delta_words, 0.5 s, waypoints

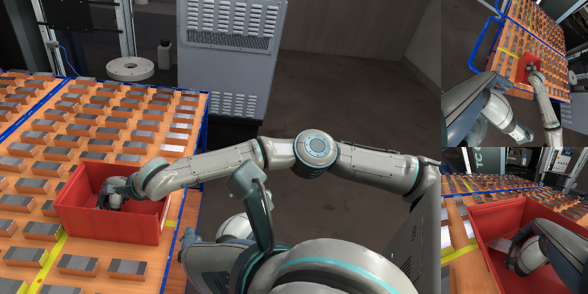R -248 606 475, -43 86 -26, -52 0 85, 27, tips 16 26 122, 24 67 123, 6 68 123, -8 29 64, -17 31 56. L 29 300 233, 23 37 90, 76 -64 8, 93, tips 15 10 122, 21 -103 119, 4 -105 123, -13 -106 119, -28 -102 98. Camera 1539, 5 62 78, 100 -8 0

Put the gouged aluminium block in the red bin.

R right 1 down 21 away 1 tipaway 0 close 15t502519494i499488497m500492497r500500499l501500501 L right 0
